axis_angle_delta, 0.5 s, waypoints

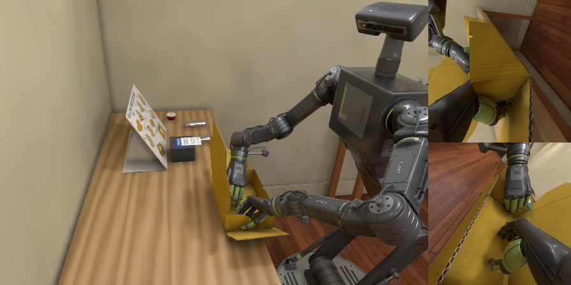R 478 -39 819, 21 -1 -98, 12 99 1, 57, tips 15 11 124, 21 84 125, 4 82 125, -12 83 121, -27 85 109. L 486 114 826, 74 12 -66, -16 99 0, 1, tips 14 -31 124, 21 -47 125, 4 -47 126, -12 -49 122, -28 -49 110. Base. Camera 714 904 1565, -14 -87 -47, -99 15 2

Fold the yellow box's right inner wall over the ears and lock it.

right position: -0.9 -2.4 8.3; rotation: -0.85 0.29 -0.44 1.0; gripper: 4.6; thumb: -0.1 0.4 0.0; index: 0.0 -0.6 0.0; middle: 0.0 -0.5 0.0; ring: 0.0 -0.5 0.0; little: 0.0 -0.5 0.0
left position: 0.0 0.2 -0.3; rotation: -0.25 0.74 0.63 0.5; gripper: 0.0; thumb: 0.4 -0.7 -0.2; index: 0.0 0.0 0.0; middle: 0.0 0.2 -0.1; ring: 0.0 0.2 -0.1; little: 0.1 0.1 0.0
base: 0.0 0.0 0.0
